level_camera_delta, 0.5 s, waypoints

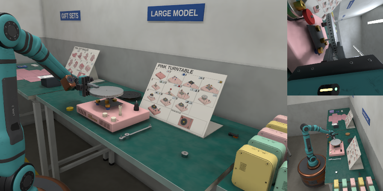R -245 328 1120, 82 0 -57, 0 -100 0, 14. Base. Camera 460, 1 30 95, 100 -3 0

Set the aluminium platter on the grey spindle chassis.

R500532501499501498486 B500500500
